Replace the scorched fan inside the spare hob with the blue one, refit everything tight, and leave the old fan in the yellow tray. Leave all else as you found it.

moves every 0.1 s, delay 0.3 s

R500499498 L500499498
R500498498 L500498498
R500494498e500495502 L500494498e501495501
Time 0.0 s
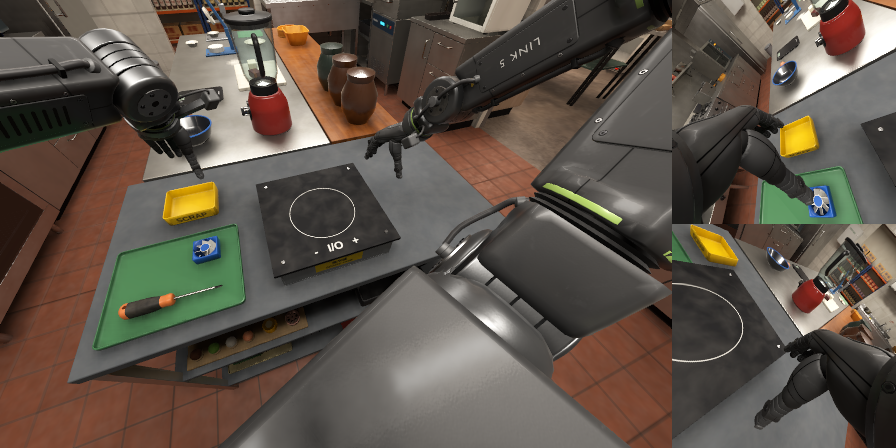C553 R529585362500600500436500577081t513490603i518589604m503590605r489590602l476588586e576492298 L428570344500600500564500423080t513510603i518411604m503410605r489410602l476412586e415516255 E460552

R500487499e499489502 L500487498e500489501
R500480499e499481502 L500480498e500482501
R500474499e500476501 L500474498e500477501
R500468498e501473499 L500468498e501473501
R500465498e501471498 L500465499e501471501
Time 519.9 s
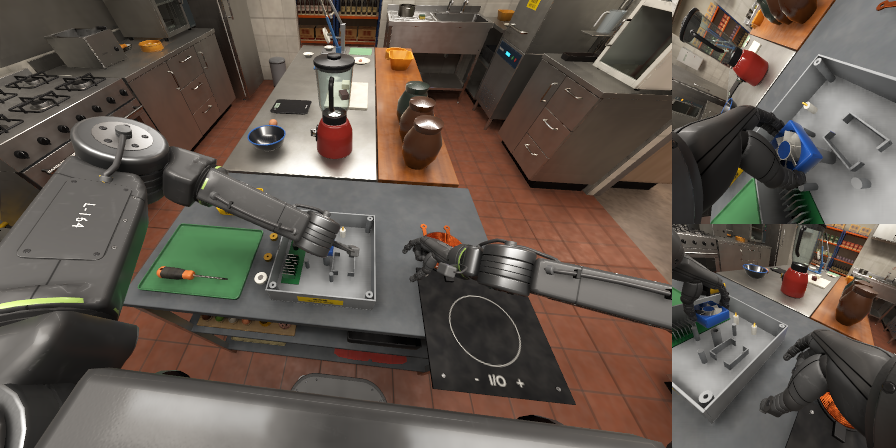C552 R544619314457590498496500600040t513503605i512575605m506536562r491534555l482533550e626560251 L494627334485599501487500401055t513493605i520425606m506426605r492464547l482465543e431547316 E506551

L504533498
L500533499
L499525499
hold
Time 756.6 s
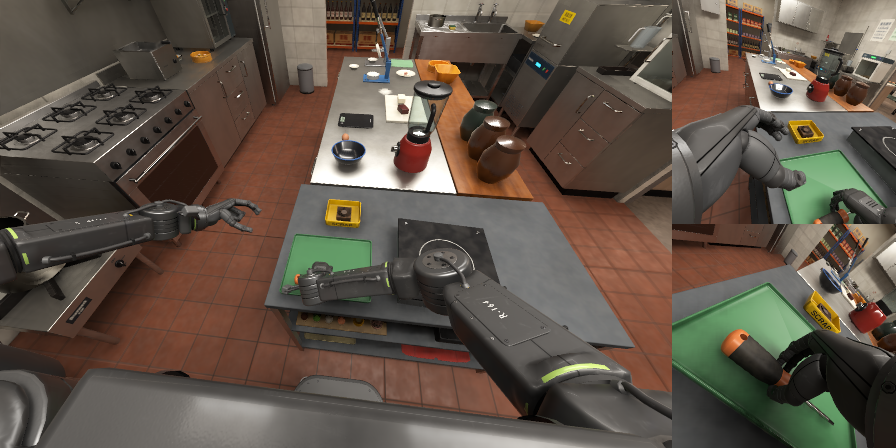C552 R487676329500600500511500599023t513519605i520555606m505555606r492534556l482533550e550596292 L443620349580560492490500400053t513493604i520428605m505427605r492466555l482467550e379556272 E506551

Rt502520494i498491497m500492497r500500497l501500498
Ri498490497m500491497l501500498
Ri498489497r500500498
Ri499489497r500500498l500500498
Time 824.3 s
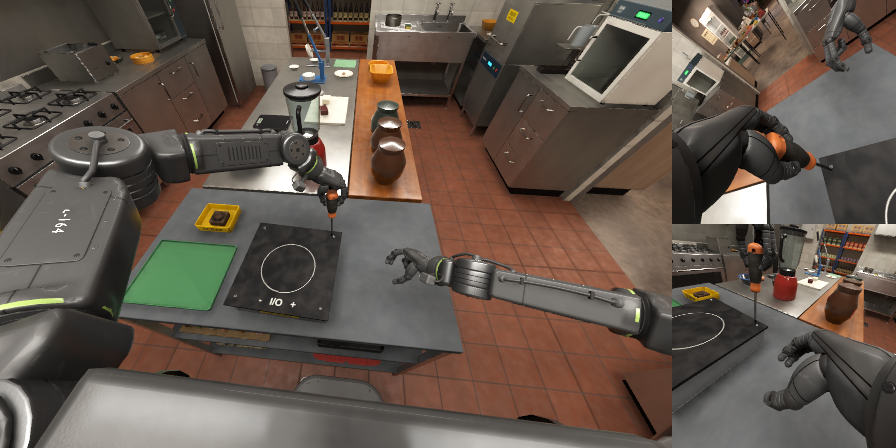C552 R539637318448585495491500600044t513511605i520568605m506568605r492534555l482533550e622571258 L498616362497600501404497472025t513481604i520443605m505442606r491464547l482465543e422550313 E506552

L500498498500441498500e510505504
L500498501502433499500
L500496502503428499500e535509511
L501496501503426500500e547503511
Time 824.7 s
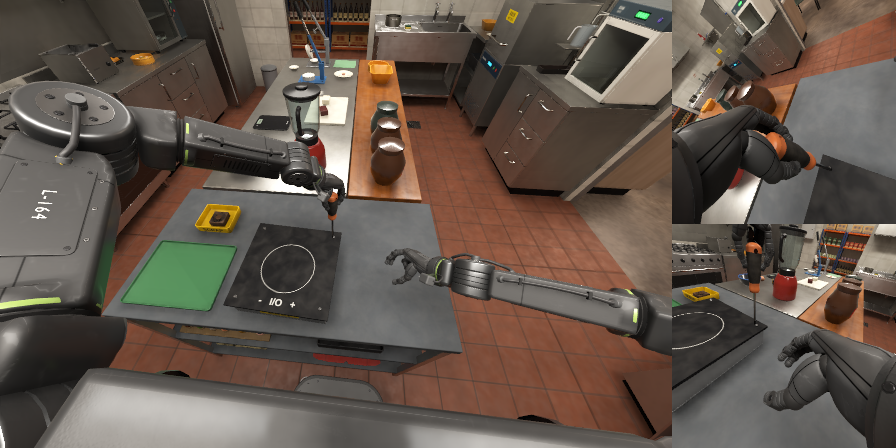C552 R539638318448585495490500600044t513511605i520568605m506568605r492534555l482533550e621571258 L498617361498600498434497425025t513481604i520443605m505442606r491464547l482465543e424537313 E506551

L501497500503425500500e561495509
L500498499502425501500e571492506
L499498499501425502500e576489500
L499498498501430501500e576487494
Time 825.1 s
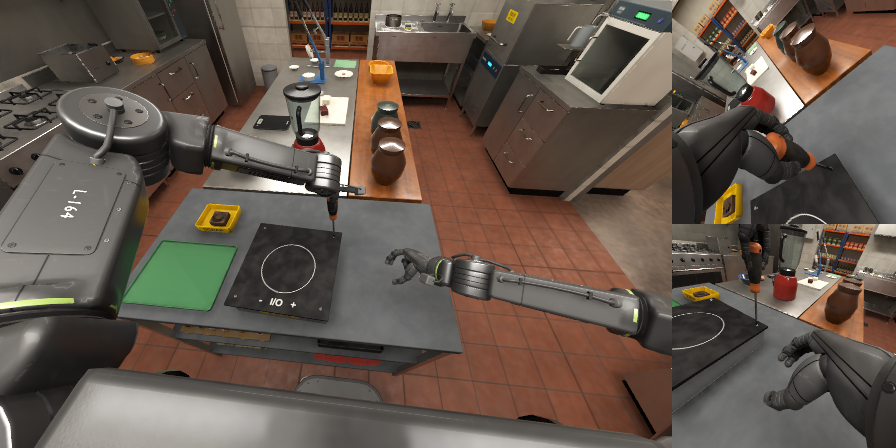C552 R539638318448585495491500600044t513511605i520568605m506568605r492534555l482533550e621571258 L499616361500600498506498400025t513481604i520443605m505442606r491464547l482465543e432540315 E506551

L500497497501441501500e569488490
L500496497501456501500e554491489
L500496498500474500500e534495492
Le518499496
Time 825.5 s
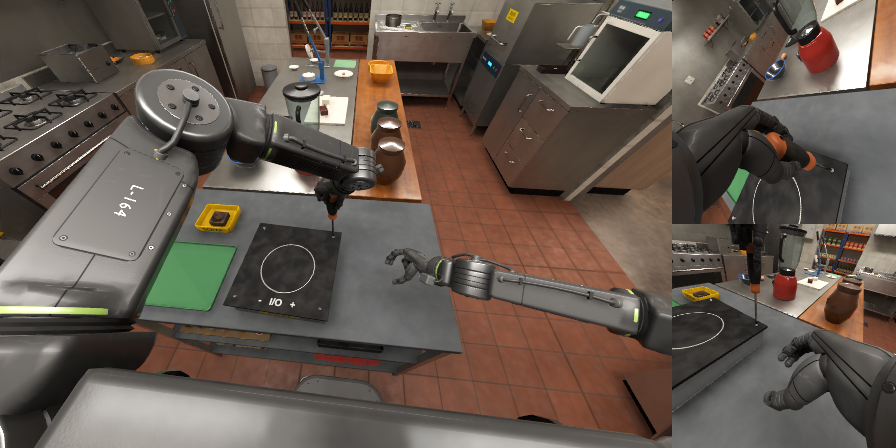C552 R539638318448585495491500600044t513511605i520568605m506568605r492534555l482533550e621571258 L498617361500600499575499434025t513481604i520443605m505442606r491464547l482465543e454536316 E506552

hold
hold
hold
hold
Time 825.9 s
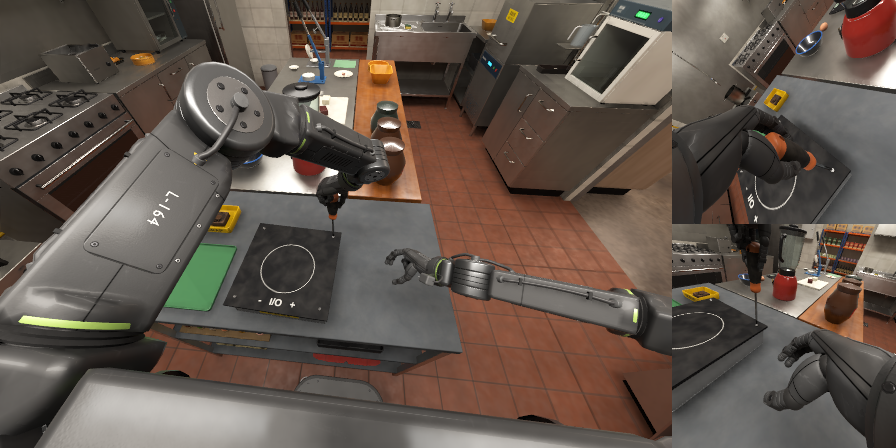C552 R539638318448585495491500600044t513511605i520568605m506568605r492534555l482533550e621571258 L498616361500600499591500459025t513481604i520443605m505442606r491464547l482465543e466533313 E506552

L500499498501500500500
L500500497
L500502497
L499505498
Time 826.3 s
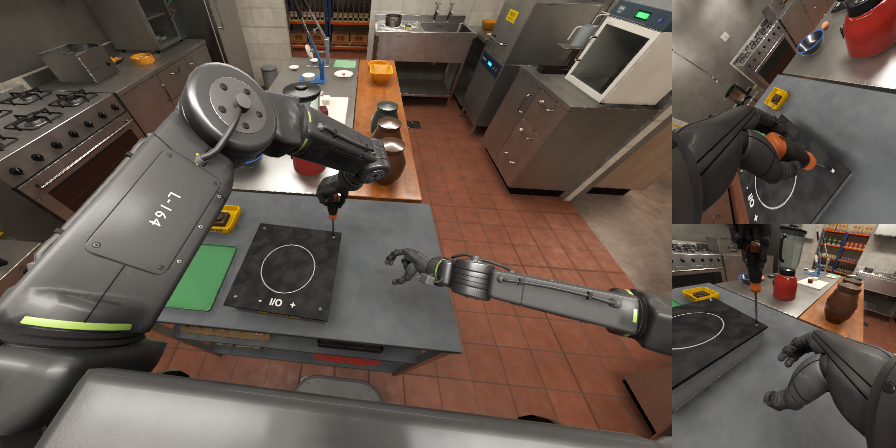C552 R539638318448585495491500600044t513511605i520568605m506568605r492534555l482533550e621571258 L498616361500600499592500460025t513481604i520443605m505442606r491464547l482465543e467533313 E506551

L499506498500503500500e499509503
L499505499500508500500e494508504
L498503499500521500500e481503505
L498502500500534500500
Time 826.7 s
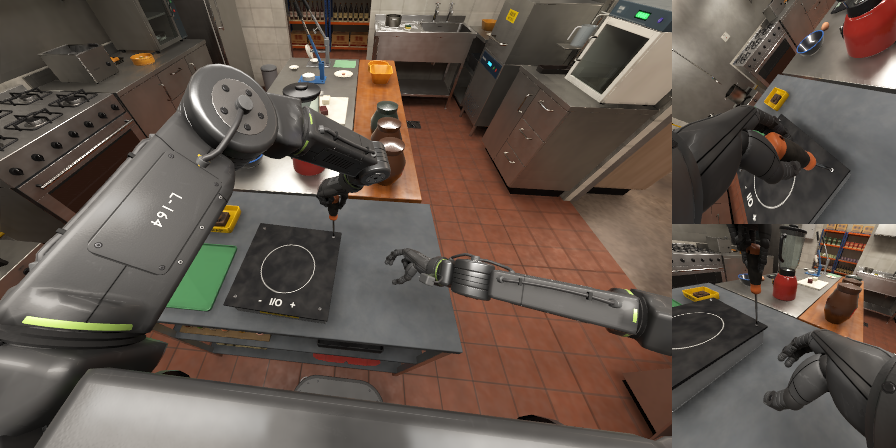C552 R539638318448585495491500600044t513511605i520568605m506568605r492534555l482533550e621571258 L499617361500600500592500460025t513481604i520443605m505442606r491464547l482465543e468534313 E506551

L498501500500544500500e467492504
L498501500500549500500e456498505
L499501499500551499500e446511507
L499501499500548499500
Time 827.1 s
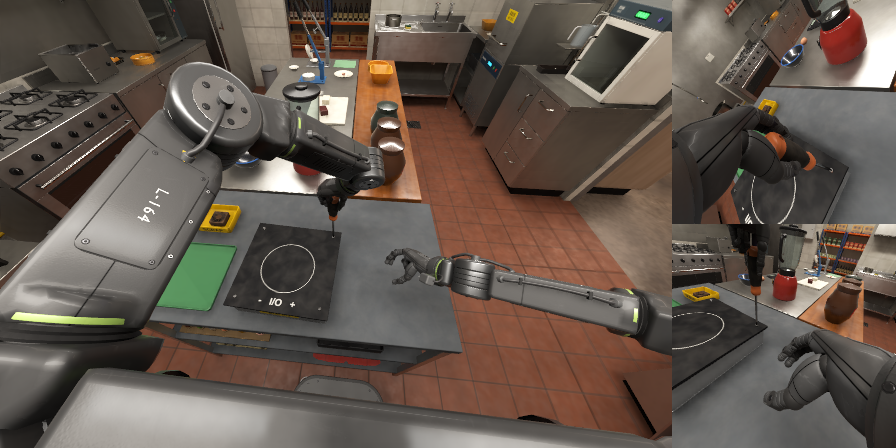C552 R539638318448585495491500600044t513511605i520568605m506568605r492534555l482533550e621571258 L498618361499600500579501439025t513481604i520443605m505442605r491464547l482465543e463534314 E506552

L499501499501535499500
L499501499501521500500
hold
hold
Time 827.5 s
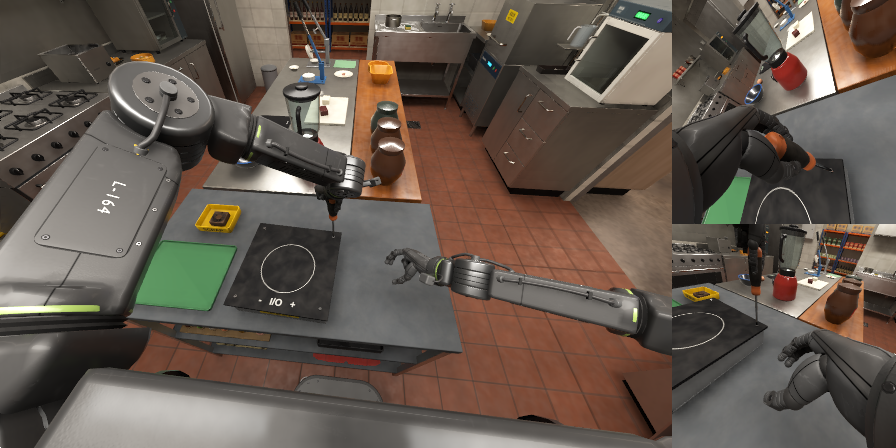C552 R539638318448585495491500600044t513511605i520568605m506568605r492534555l482533550e621571258 L499618362500600500537500407025t513481604i520443605m505442605r491464547l482465543e448534316 E506552

hold
hold
L498501499500507499500
L498501499499515499500e482508500
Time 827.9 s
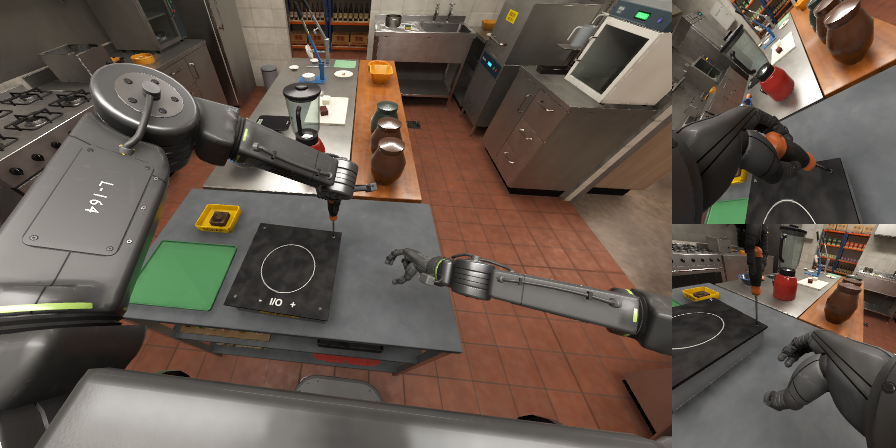C552 R539638318448585495491500600044t513511605i520568605m506568605r492534555l482533550e621571258 L499618362499600501525501403025t513481604i520443605m505442605r491464547l482465543e444534316 E506552

L497501499500524500500e473511499
L498501499500530500500
L498501499500533500500
L498501498500535500500e472507496
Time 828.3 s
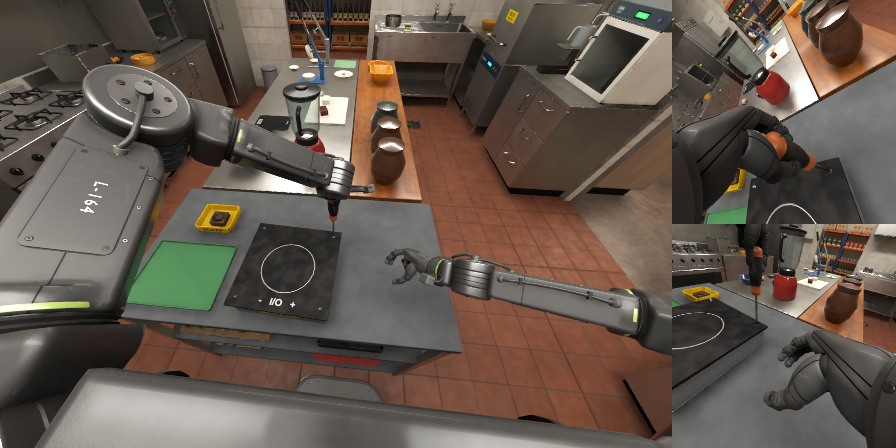C552 R539638318448585495491500600044t513511605i520568605m506568605r492534555l482533550e621571258 L499618362500600500516500401025t513481604i520443605m505442605r491464547l482465543e442535316 E506551

L498500499500535500500e473510496
L498501499500536499500
L498501499500536499500
L498501499500536499500e483506496
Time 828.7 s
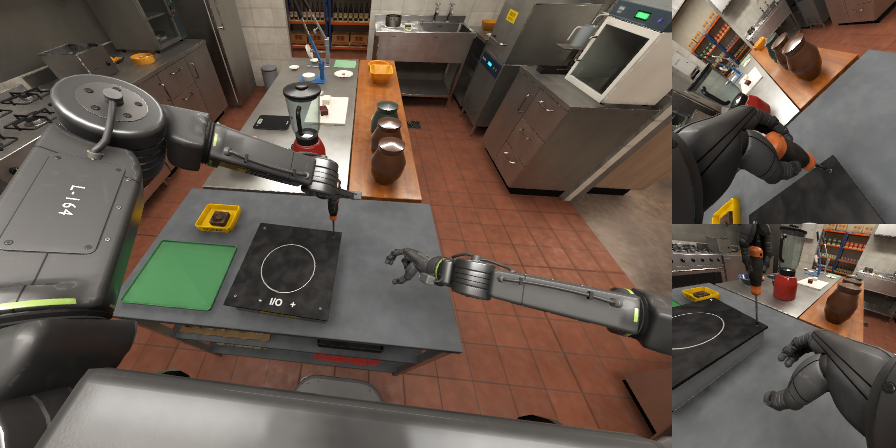C552 R539638318448585495491500600044t513511605i520568605m506568605r492534555l482533550e621571258 L499618362500600500480500402025t513481604i520443605m505442605r491464547l482465543e433537315 E506552

L499501499500535499500e487507497
L499501499500535499500e488512498
L499501500500535499500
L499501500501535499500
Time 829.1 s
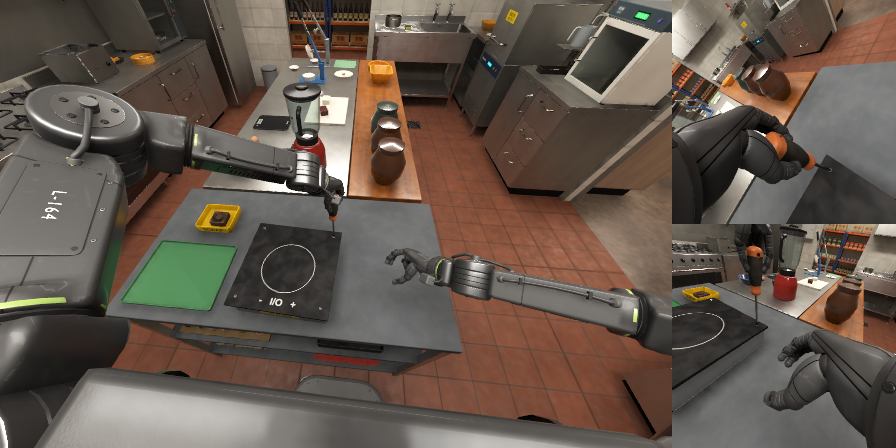C552 R539638318448585495491500600044t513511605i520568605m506568605r492534555l482533550e621571258 L499618361500600500444499417025t513481604i520443605m505442605r491464547l482465543e426539314 E506551

L499500501501535499500
L499501500501535499500
L499501499500536499500
L499501499500536499500
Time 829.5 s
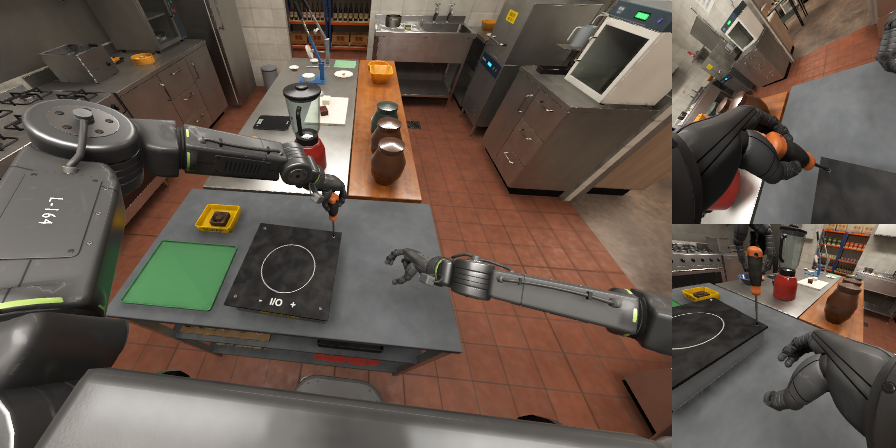C552 R539638318448585495491500600044t513511605i520568605m506568605r492534555l482533550e621571258 L499618361499600500417499444025t513481604i520443605m505442605r491464547l482465543e422542313 E506551

L499500498499536499500t500480495
L500500498499536499500
L500500498500536499500
L500501498500536499500
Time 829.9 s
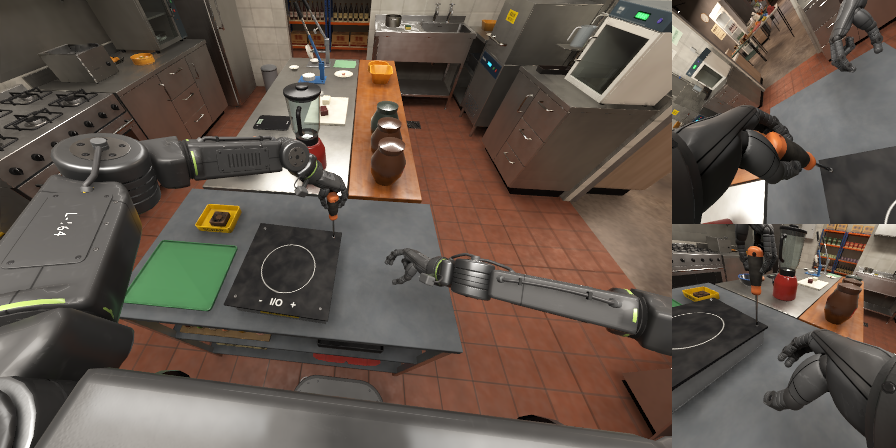C552 R539638318448585495491500600044t513511605i520568605m506568605r492534555l482533550e621571258 L499618362499600500402499479025t514481604i520443605m505443605r491464547l482465543e421552313 E506551

L500501498500536499500e533509508
L499500498499535499500
L500500498499533499500
L500500499500528499500t498480494
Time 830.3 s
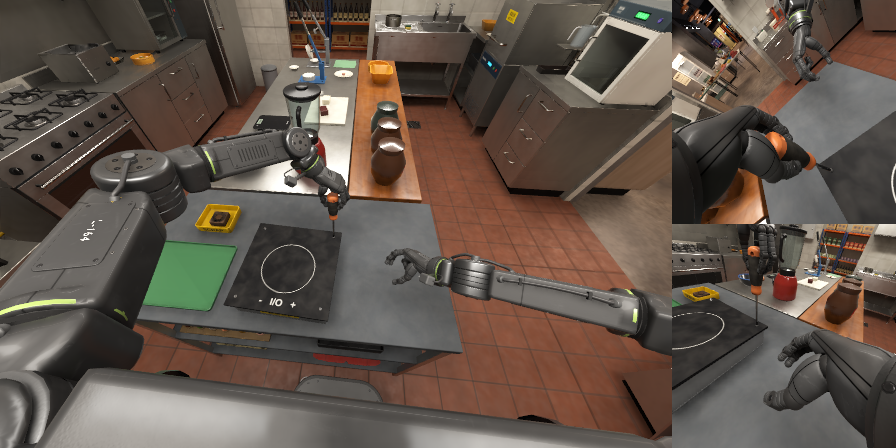C552 R539638318448585495491500600044t513511605i520568605m506568605r492534555l482533550e621571258 L499618362500600500402500518025t514481604i520443605m505443605r491464547l482465543e427559314 E506551

L500500498500519499500
L499500498500511500500
hold
L499499498500498500500
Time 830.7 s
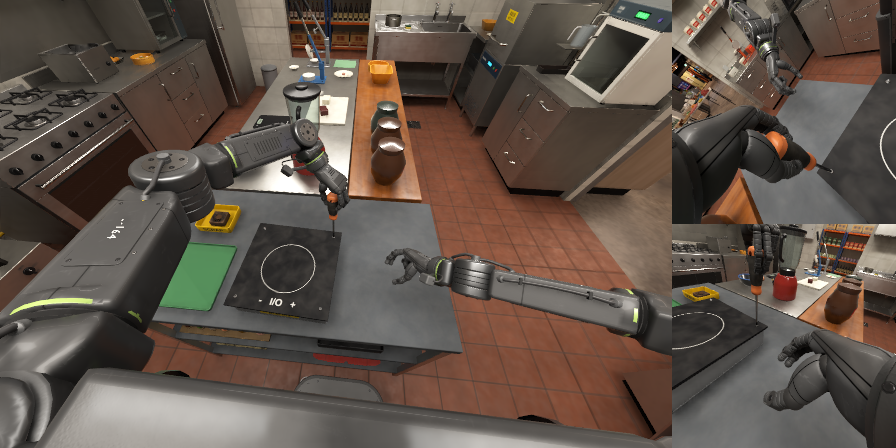C552 R539638318448585495491500600044t513511605i520568605m506568605r492534555l482533550e621571258 L499618362500600500414500550025t515481604i520443605m505443605r491464547l482465543e437561316 E506552

Lt496480494m501509497
L499499499
hold
hold
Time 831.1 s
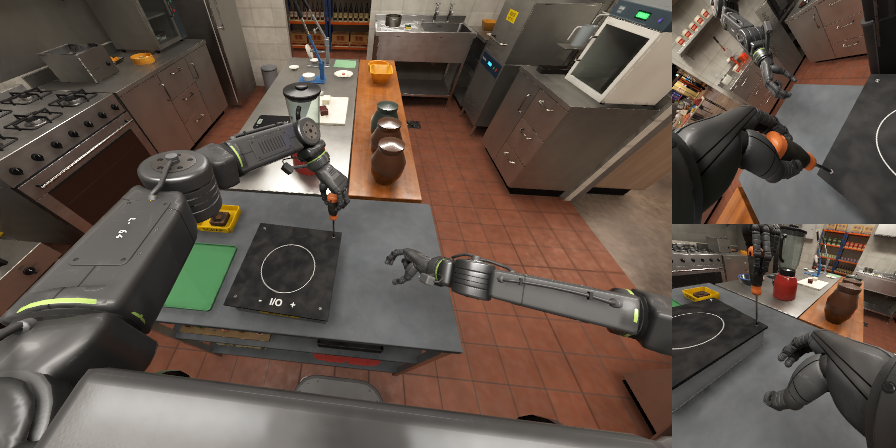C552 R539638318448585495491500600044t513511605i520568605m506568605r492534555l482533550e621571258 L499618362500600500416500554025t515481604i520443605m504443605r491464547l482465543e440561317 E506552

L499498498500497499500
L499497498500494499500
L499495498
L499492498
L499486498500499500500
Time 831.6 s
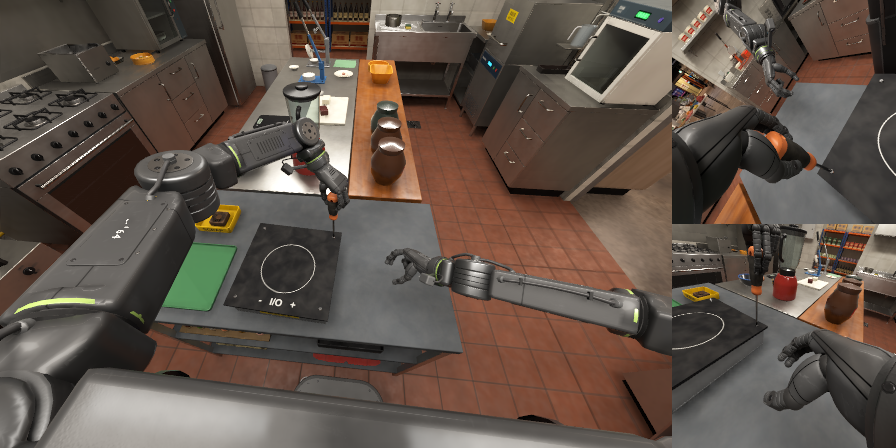C552 R539638318448585495491500600044t513511605i520568605m506568605r492534555l482533550e621571258 L499618362500600500414500552025t515481604i520443605m505442606r491464547l482465543e438561316 E506551

L499481498500499500500
L495479498500493500500
L489482499500484500500t502481495i498509498m499512496
L479487502500468500500e457486490
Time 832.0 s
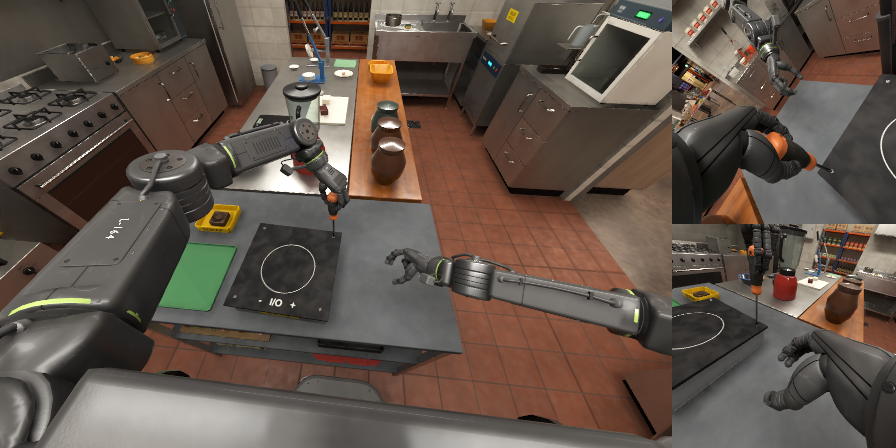C552 R539638318448585495491500600044t513511605i520568605m506568605r492534555l482533550e621571257 L499616361501600500412501548025t512480604i520443605m506442606r491464547l482465543e436560316 E506552

L470492503500454500500e444483484
L464494503500444500500e440478479
L462495502500440499500t504481494m500512495e445474476
L462495502500438499500e456465476
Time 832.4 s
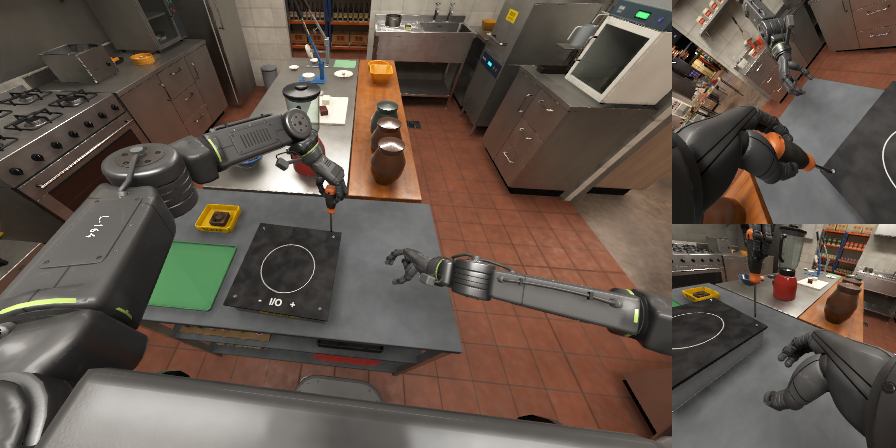C552 R539638318448585495491500600044t513511605i520568605m506568605r492534555l482533550e621571258 L496611362500600500406500534025t509480604i520443605m505441606r491464547l482465543e429557315 E506551

L464496502500437498500e468462479
L464496503500437498500
L465496503500438498500t504480495
L465497503500438499500
